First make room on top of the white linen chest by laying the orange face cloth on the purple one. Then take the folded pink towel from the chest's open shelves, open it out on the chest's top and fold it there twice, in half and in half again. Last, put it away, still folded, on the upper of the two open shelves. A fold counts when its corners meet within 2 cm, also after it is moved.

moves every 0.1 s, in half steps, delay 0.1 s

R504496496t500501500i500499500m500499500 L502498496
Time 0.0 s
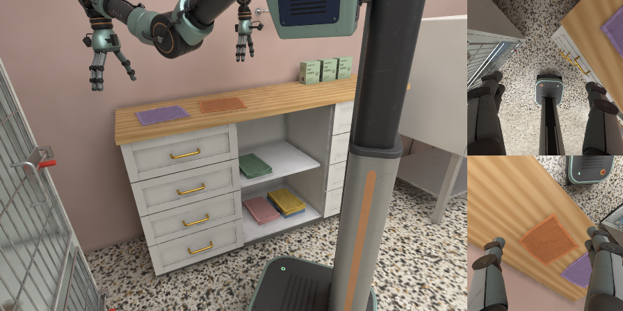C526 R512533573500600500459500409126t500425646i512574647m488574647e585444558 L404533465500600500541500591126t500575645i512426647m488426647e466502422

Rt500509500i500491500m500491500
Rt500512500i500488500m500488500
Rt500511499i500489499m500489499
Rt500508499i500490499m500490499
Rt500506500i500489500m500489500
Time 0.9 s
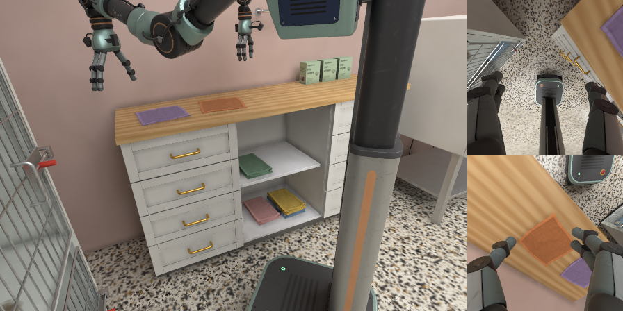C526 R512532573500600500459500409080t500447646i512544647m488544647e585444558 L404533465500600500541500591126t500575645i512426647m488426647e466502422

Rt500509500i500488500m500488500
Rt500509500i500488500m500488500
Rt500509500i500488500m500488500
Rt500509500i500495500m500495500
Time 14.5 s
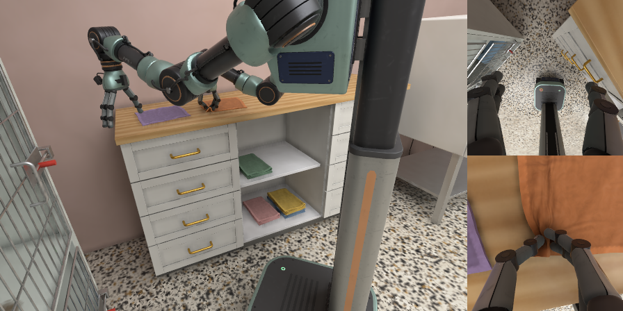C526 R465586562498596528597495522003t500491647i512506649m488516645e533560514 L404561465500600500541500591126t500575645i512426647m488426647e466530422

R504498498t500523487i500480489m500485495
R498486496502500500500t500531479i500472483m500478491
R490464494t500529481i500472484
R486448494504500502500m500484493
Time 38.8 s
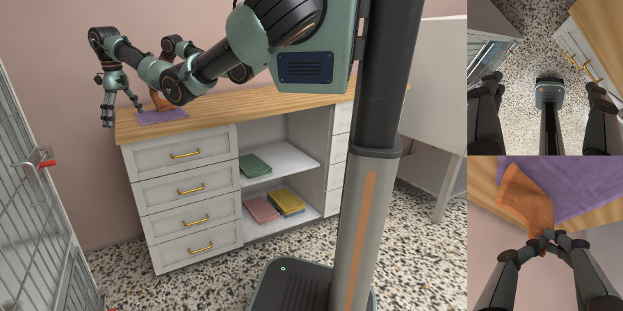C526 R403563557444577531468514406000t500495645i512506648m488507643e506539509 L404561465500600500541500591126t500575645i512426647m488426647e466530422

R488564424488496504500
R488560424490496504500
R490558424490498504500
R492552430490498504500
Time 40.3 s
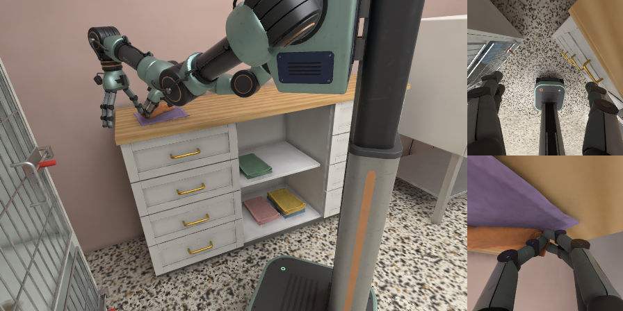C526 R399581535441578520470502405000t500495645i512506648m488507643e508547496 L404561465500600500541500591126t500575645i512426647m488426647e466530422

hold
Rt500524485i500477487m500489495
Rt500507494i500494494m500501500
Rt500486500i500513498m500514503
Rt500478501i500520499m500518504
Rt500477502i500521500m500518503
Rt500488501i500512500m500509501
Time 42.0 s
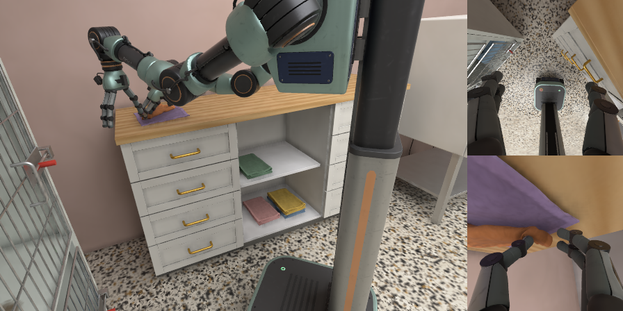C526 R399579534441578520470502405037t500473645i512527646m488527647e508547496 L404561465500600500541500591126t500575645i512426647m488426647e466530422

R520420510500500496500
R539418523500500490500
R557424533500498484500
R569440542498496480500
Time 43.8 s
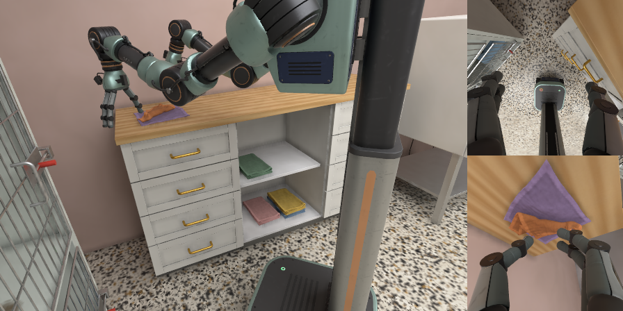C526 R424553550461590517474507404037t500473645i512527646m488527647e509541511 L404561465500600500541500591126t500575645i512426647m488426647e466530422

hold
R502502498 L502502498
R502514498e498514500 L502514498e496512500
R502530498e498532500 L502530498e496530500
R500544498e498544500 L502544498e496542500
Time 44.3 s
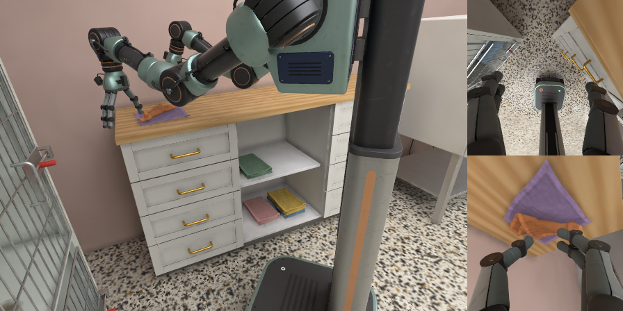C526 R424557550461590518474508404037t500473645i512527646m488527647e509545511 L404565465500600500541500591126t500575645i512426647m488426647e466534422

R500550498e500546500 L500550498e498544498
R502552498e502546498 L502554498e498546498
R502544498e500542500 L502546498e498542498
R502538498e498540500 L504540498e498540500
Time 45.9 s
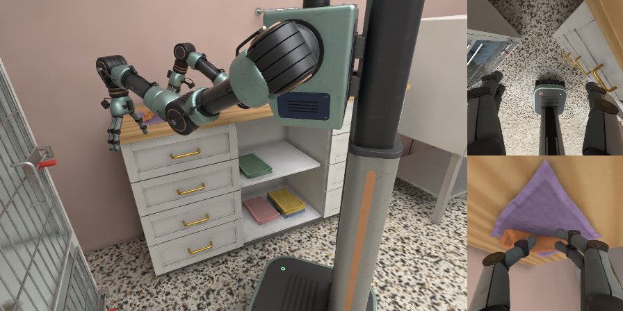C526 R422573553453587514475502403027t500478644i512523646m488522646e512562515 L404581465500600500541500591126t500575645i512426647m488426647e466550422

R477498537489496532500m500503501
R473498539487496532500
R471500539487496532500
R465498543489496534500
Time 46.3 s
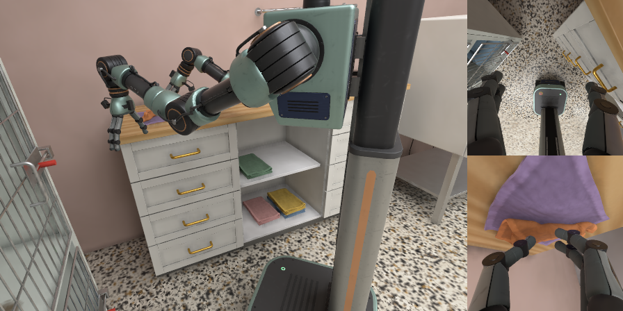C526 R416573561435576505479488403031t500476645i512524647m488524647e518562524 L404581465500600500541500591126t500575645i512426647m488426647e466550422

R461500543489496532500
R457498543491498524500
R457498537496500516500
R468506521498500510500
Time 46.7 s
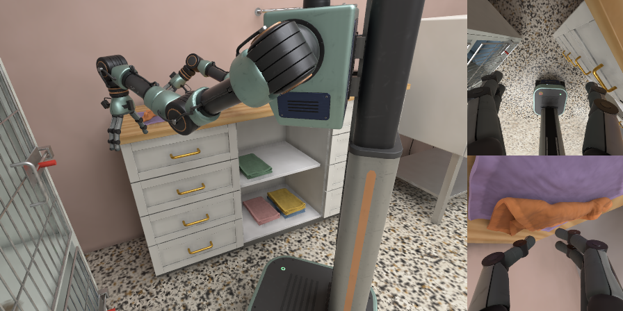C526 R406573571421562499484477404031t500475645i512524647m488524647e516555529 L404581465500600500541500591126t500575645i512426647m488426647e466550422

R478514510
R486516504
R492514500
R496508498
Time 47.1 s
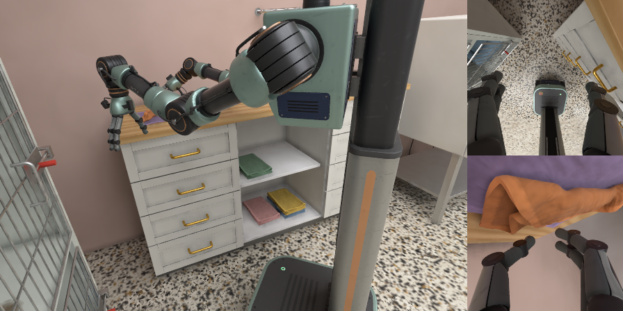C526 R401577574420559498485476404031t500475645i512524647m488524647e513551529 L404581465500600500541500591126t500575645i512426647m488426647e466550422

hold
hold
hold
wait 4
R502502496
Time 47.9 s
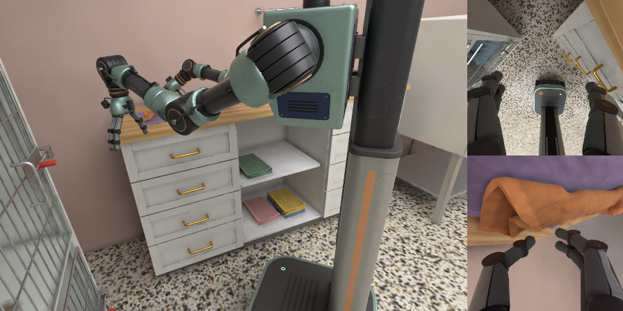C526 R401578574420559498485476404031t500475645i512524647m488524647e513551529 L404581465500600500541500591126t500575645i512426647m488426647e466550422

R502510496
R502514496
R500512498
hold
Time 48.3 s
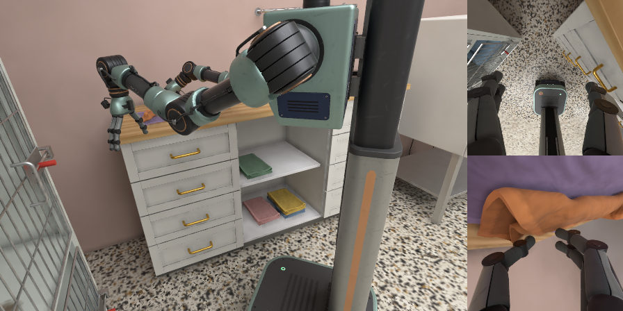C526 R401581574420559498485476404031t500475645i512524647m488524647e513551528 L404581465500600500541500591126t500575645i512426647m488426647e466550422

hold
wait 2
R502496494t500504500i500496500m500496500
R502496490i500495500m500495500
R502496490t500505500i500495500m500495500
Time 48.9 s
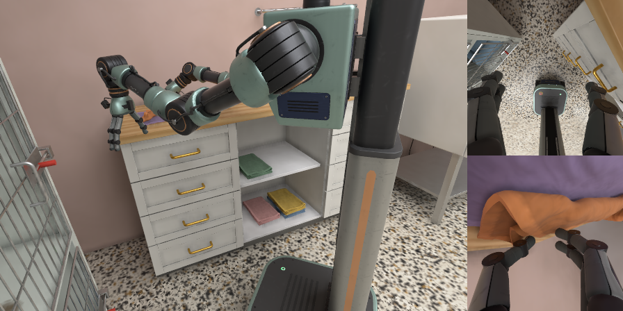C526 R400581573420559498485476404028t500477645i512522647m488522647e513551528 L404581465500600500541500591126t500575645i512426647m488426647e466550422

R502496490t500504500i500495500m500495500
R500494490t500504500i500495500m500495500
R500496490t500504500i500495500m500495500
R502496492t500504500i500495500m500495500
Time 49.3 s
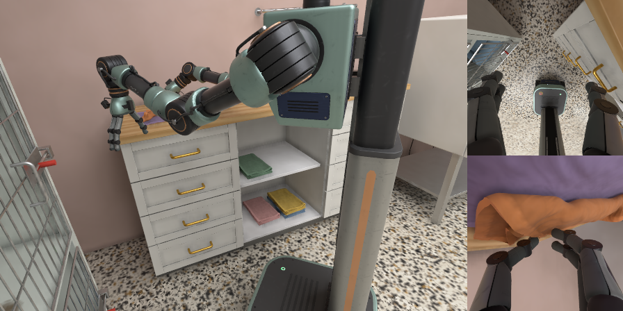C526 R400580572420559498485476404015t500483645i512515647m488516647e513552527 L404581465500600500541500591126t500575645i512426647m488426647e466550422

R502496492t500504500i500495500m500495500
R500494492t500504500i500495500m500495500
R500494490t500504500i500494500m500495500
Rt500504500i500494500m500495500
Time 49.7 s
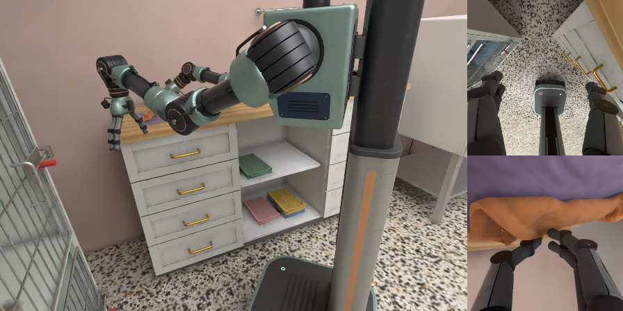C526 R400580571420559498485476404006t500487645i512511647m488511647e513553527 L404581465500600500541500591126t500575645i512426647m488426647e466550422

R502496492t500504500i500494500m500495500
Rt500504500i500494500m500495500
R504496496t500505500i500494499m500494499
R508490494502500498500t500505500m500494500
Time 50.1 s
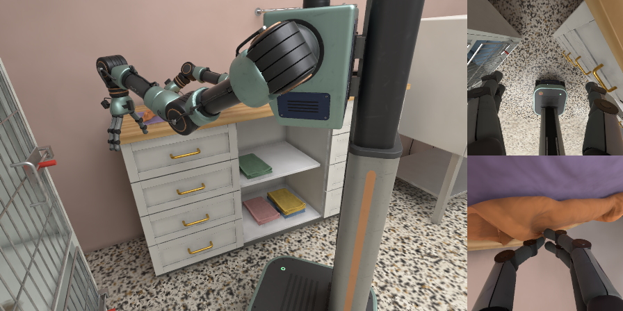C526 R400580570420559498485476404000t500492646i512505648m488504647e513554526 L404581465500600500541500591126t500575645i512426647m488426647e466550422

R512480490502500494500t500506500i500495499m500496500
R518468484502500492500t500507500
R522458483504502490500t500513493i500487494m500490495
R522464485504502492500t500524485i500478488m500481489
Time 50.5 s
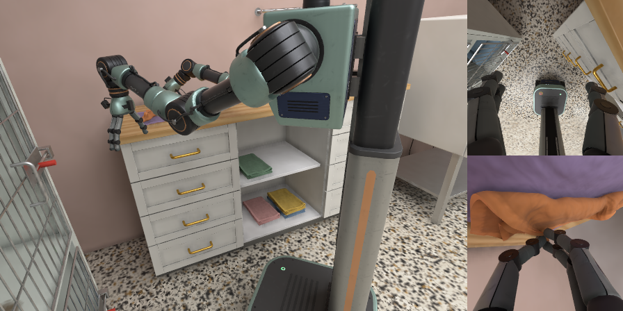C526 R403575568422563499483479404000t500494647i512506649m488502648e514556526 L404581465500600500541500591126t500575645i512426647m488426647e466550422

R516474488502500494500t500531478i500471483m500475485
R508486494500500496500t500528481i500477486
hold
Rt500523484m500481488
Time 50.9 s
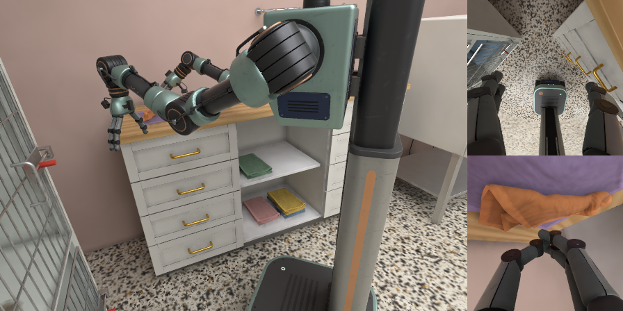C526 R405571566425566501482481404000t500502643i512496645m488497645e514556526 L404581465500600500541500591126t500575645i512426647m488426647e466550422

Rt500493503i500508502m500508502
hold
hold
Rm500504501
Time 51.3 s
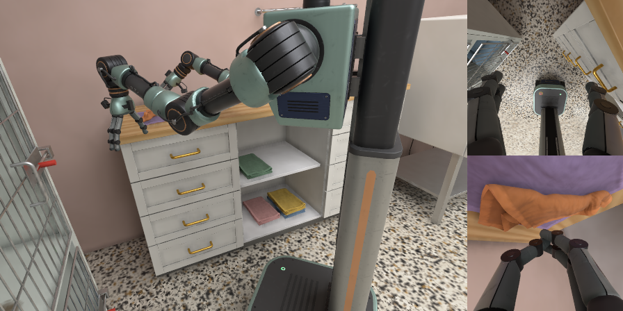C526 R405571566425566501482480404000t500500643i512501645m488501645e514556526 L404581465500600500541500591126t500575645i512426647m488426647e466550422

Rt500495502m500503501
R502498500498500502500t500493501i500505501m500505501
R502498502496500504500t500486502i500512502m500512502
R500498510490502506500t500477502i500520502m500520502
R496500518484502512500t500475503i500524502m500524502
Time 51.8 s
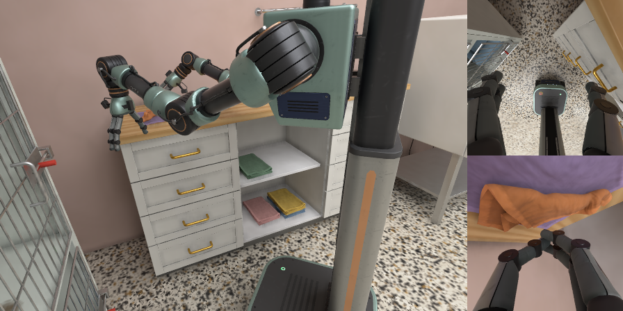C526 R405571568423564498482476405000t500492643i512508646m488508646e515555527 L404581465500600500541500591126t500575645i512426647m488426647e466550422

R493502524478502515500t500482502i500517501
R493506528474504519500m500508500
R495508528474504519500t500498500i500502500m500502500
R496516522478502517500
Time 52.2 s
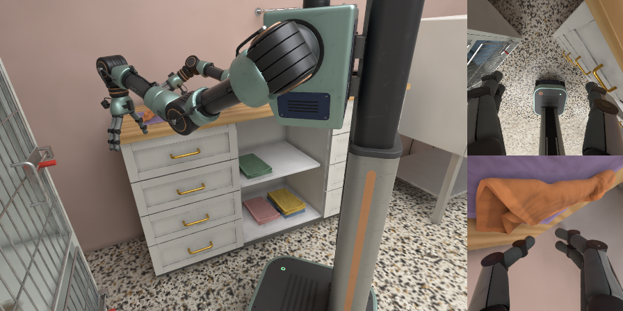C526 R403573573416553489484457411033t500474645i512524647m488524647e516551531 L404581465500600500541500591126t500575645i512426647m488426647e466550422

R498518516486502514500t500501500
R500526504494504508500
R502528496i500499500m500499500
R502530490504502500500
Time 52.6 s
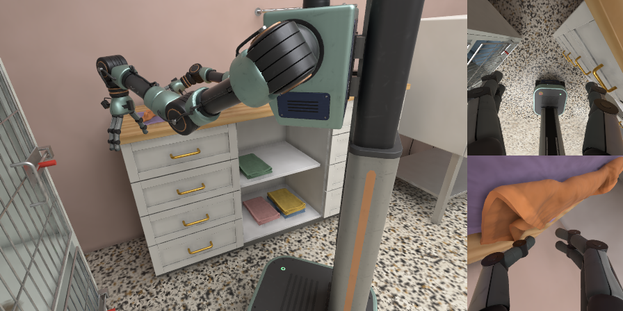C526 R402579576412546488486450415031t500475645i512524647m488524647e516550532 L404581465500600500541500591126t500575645i512426647m488426647e466550422

R500522486
R498510478498498500500
R499498474494496498500
R499496476494496496500
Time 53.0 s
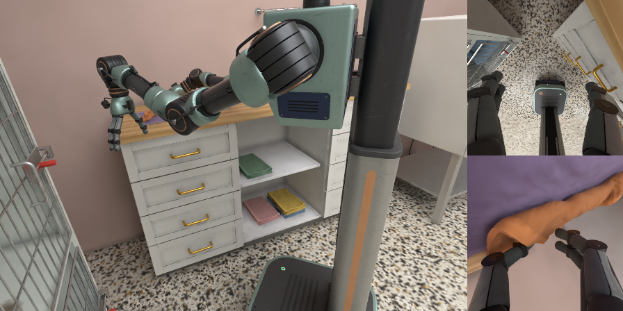C526 R402582573413547486486449415031t500475645i512523647m488523647e516552531 L404581465500600500541500591126t500575645i512426647m488426647e466550422

R500496482494496498500t500501501
hold
hold
hold
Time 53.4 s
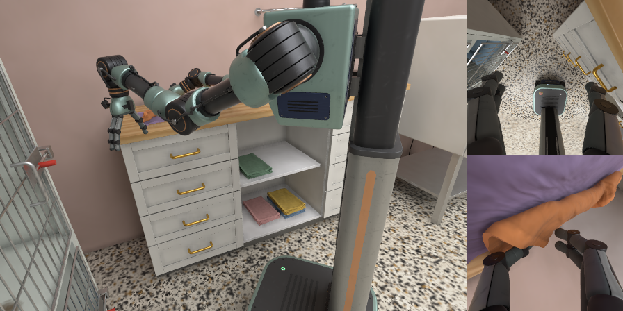C526 R401582571413547483487447416030t500476646i512523647m488523647e515551531 L404581465500600500541500591126t500575645i512426647m488426647e466550422

hold
R502496494t500506500i500495500m500495500
R502494492
R502494490t500506500i500495500m500495500
R502492492t500506500i500495500m500495500
R500492492t500506500i500495500m500495500
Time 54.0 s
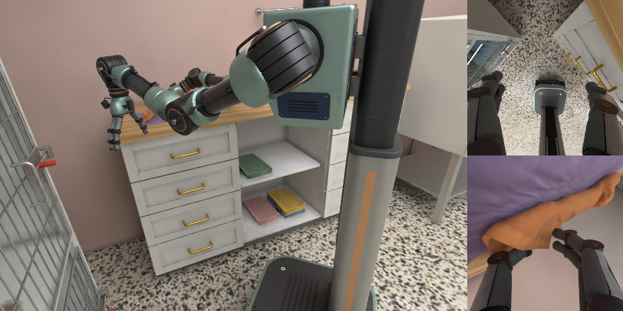C526 R401582570413547483487447416019t500482646i512518647m488518647e515552530 L404581465500600500541500591126t500575645i512426647m488426647e466550422

R500492492t500506500i500495500m500495500
R502492492t500506500i500494500m500495500
Rt500507500i500494500m500495500
R502494494t500507499i500493499m500494500
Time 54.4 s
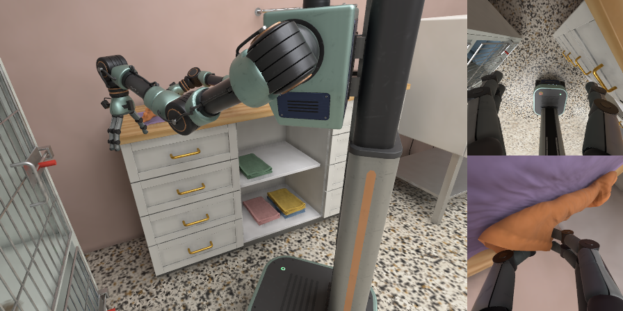C526 R401581569413547484487447416008t500488647i512514648m488513647e516553530 L404581465500600500541500591126t500575645i512426647m488426647e466550422

R502494492t500508499i500492499m500494500
R502494492t500504498i500496498m500494499
Rm500493499
Rm500493499
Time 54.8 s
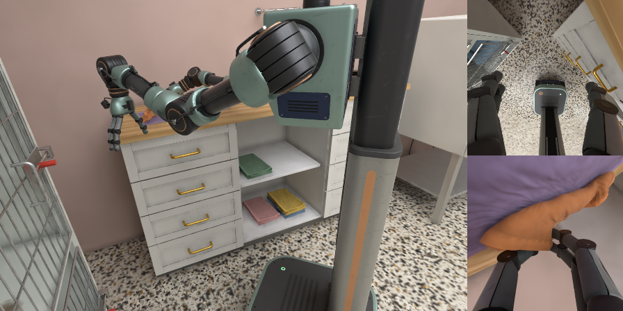C526 R401580568413547484487447416003t500490647i512513648m488508647e516554530 L404581465500600500541500591126t500575645i512426647m488426647e466550422

R502494496i500497499
R504490494504500498500t500509496i500493497m500495497
R508486492508502494500t500521490i500484494m500487493
R516476488512502488500t500530482i500476489m500479488
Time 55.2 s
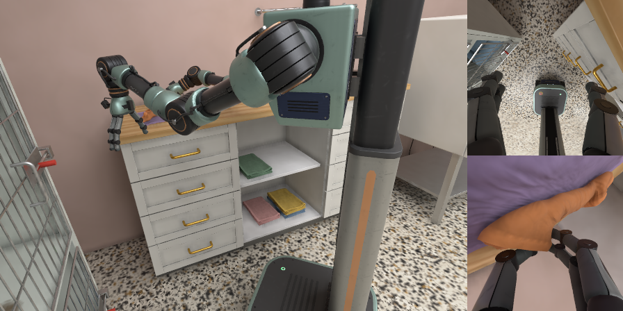C526 R402579568414549485486450415000t500491646i512512647m488505647e516555529 L404581465500600500541500591126t500575645i512426647m488426647e466550422

R520464486516502482500t500531479i500475487m500477486
R522460487520502480500t500530480m500477487
R522462487520502482500
R518470490514502486500i500477488
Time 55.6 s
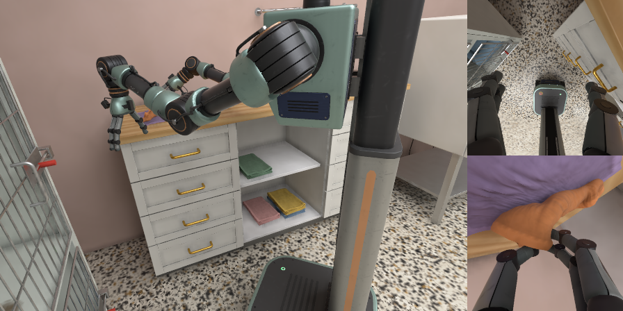C526 R406572566421561494479464409000t500493646i512510646m488504646e517558527 L404581465500600500541500591126t500575645i512426647m488426647e466550422

R512482494508502490500
R506490496
R502494496
hold
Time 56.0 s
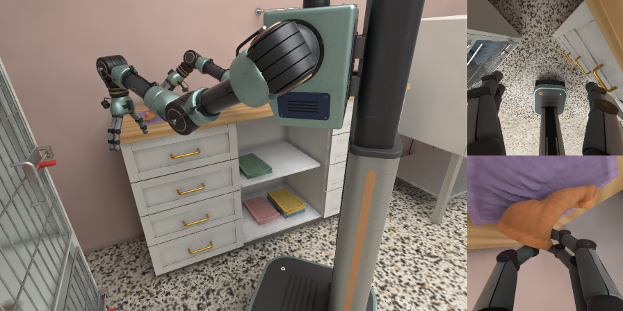C526 R408570565424565497476468408000t500493646i512510646m488504646e516558527 L404581465500600500541500591126t500575645i512426647m488426647e466550422

hold
R502498496502500500500
R504496496
R510490494502502498500
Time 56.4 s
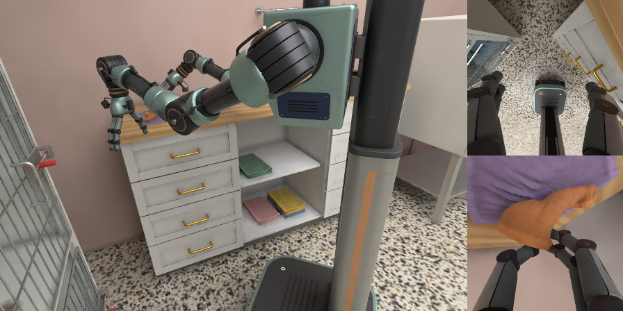C526 R408570565424565498476469408000t500493646i512510646m488504646e516558526 L404581465500600500541500591126t500575645i512426647m488426647e466550422

R522480490504506496500
R540470483506512492500
R559468473508516490500
R577484466508520488500
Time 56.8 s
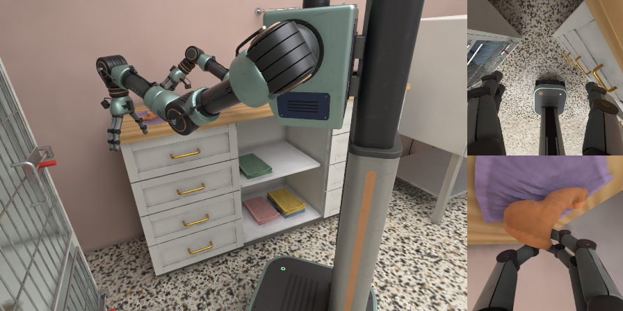C526 R416565562428569507468474409000t500493646i512510646m488504646e520563525 L404582465500600500541500591126t500575645i512426647m488426647e466550422

R583506464508524490500
R579524466506524492500
R571536470504522492500
R557536475502516496500
